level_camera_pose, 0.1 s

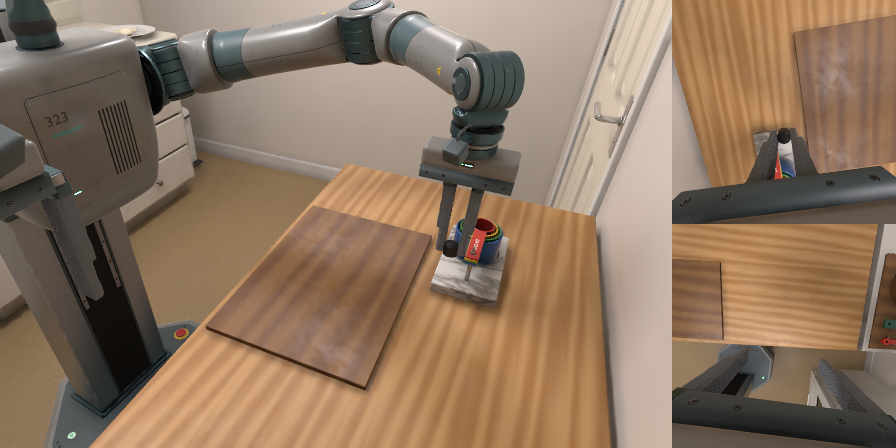R -278 312 269, 0 100 0, -48 0 -87, 128. L 191 434 562, -1 100 0, -91 -1 41, 22. Camera 568, 1 58 82, 100 -1 0
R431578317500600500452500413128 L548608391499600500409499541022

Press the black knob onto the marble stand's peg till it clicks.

L559610399500600500409500541000
